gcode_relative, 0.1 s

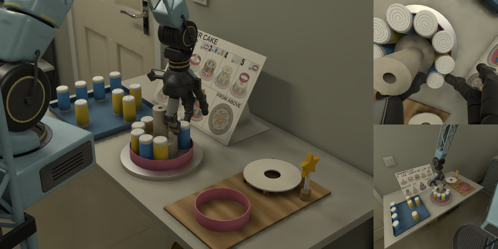R 623 -23 109, 4 -1 -100, 99 14 4, 41, tips 0 -34 176, 30 97 176, 0 30 178, -30 97 175. Base. Camera -499 -827 839, 72 51 -47, 57 -82 0

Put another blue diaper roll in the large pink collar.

G91 G1 X0.1 Y0.0 Z8.3 A0.0 B0.0 C0.0 S60.9
M100 (thumb) 0.0 -2.8 0.0
M100 (index) 0.0 4.3 -2.9
M100 (middle) 0.0 3.4 0.0
M100 (ring) 0.0 4.3 -2.9
